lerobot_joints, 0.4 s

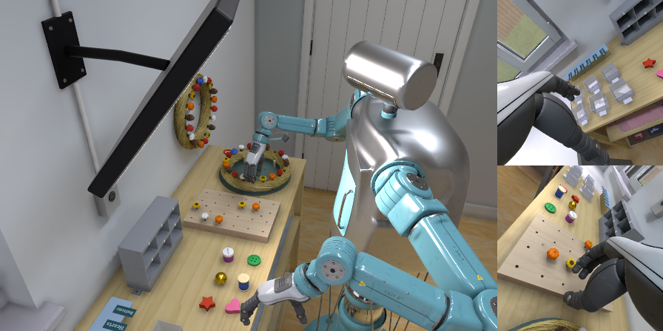R joints 11 45 -3 105 73 -78 -46, 412 -315 96, 1 -2 -100, 50 87 -1, 33, tips 15 23 124, 24 70 125, 7 70 125. L joints -62 65 77 135 76 -69 22, 322 441 273, 0 0 -100, -100 0 0, 96, tips 15 12 123, 21 -106 124, 4 -106 125. Torso joints 382. Base. Camera 333 990 1026, 6 -83 -56, -100 -7 -1
{"right_j1.pos": 10.7, "right_j2.pos": 45.2, "right_j3.pos": -3.5, "right_j4.pos": 105.3, "right_j5.pos": 72.6, "right_j6.pos": -78.2, "right_j7.pos": -46.1, "right_grip.pos": 34, "right_thumb_x.pos": 15.1, "right_thumb_y.pos": 22.8, "right_thumb_z.pos": 124.0, "right_index_x.pos": 24.2, "right_index_y.pos": 70.2, "right_index_z.pos": 125.2, "right_middle_x.pos": 6.9, "right_middle_y.pos": 70.5, "right_middle_z.pos": 125.4, "left_j1.pos": -61.7, "left_j2.pos": 64.8, "left_j3.pos": 77.4, "left_j4.pos": 135.0, "left_j5.pos": 76.2, "left_j6.pos": -69.0, "left_j7.pos": 21.7, "left_grip.pos": 100, "left_thumb_x.pos": 15.1, "left_thumb_y.pos": 12.0, "left_thumb_z.pos": 123.1, "left_index_x.pos": 21.2, "left_index_y.pos": -105.7, "left_index_z.pos": 124.2, "left_middle_x.pos": 4.1, "left_middle_y.pos": -106.2, "left_middle_z.pos": 125.3, "t1.pos": 382.2, "forward.pos": 0.0, "left.pos": 0.0, "turn_left.pos": 0.0}

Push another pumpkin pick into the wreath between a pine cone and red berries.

{"right_j1.pos": 12.4, "right_j2.pos": 38.2, "right_j3.pos": -13.8, "right_j4.pos": 108.7, "right_j5.pos": 65.1, "right_j6.pos": -75.9, "right_j7.pos": -42.5, "right_grip.pos": 34, "right_thumb_x.pos": 14.9, "right_thumb_y.pos": 23.0, "right_thumb_z.pos": 124.0, "right_index_x.pos": 24.1, "right_index_y.pos": 69.9, "right_index_z.pos": 125.1, "right_middle_x.pos": 6.9, "right_middle_y.pos": 70.3, "right_middle_z.pos": 125.4, "left_j1.pos": -61.7, "left_j2.pos": 64.8, "left_j3.pos": 77.4, "left_j4.pos": 135.0, "left_j5.pos": 76.2, "left_j6.pos": -69.0, "left_j7.pos": 21.7, "left_grip.pos": 100, "left_thumb_x.pos": 15.1, "left_thumb_y.pos": 12.0, "left_thumb_z.pos": 123.1, "left_index_x.pos": 21.2, "left_index_y.pos": -105.7, "left_index_z.pos": 124.2, "left_middle_x.pos": 4.1, "left_middle_y.pos": -106.2, "left_middle_z.pos": 125.3, "t1.pos": 382.2, "forward.pos": 0.0, "left.pos": -0.1, "turn_left.pos": 0.0}
